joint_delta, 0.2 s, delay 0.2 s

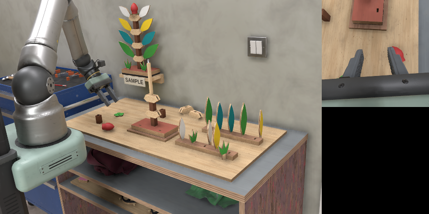R joints -33 45 5 102 -42 63 -31, 477 185 122, 9 -61 -79, -99 -15 0, 44. Torso joints 559. Base. Camera -467 -944 593, 70 63 -33, 65 -76 -8

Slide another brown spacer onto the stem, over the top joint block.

R460545541446522485512500
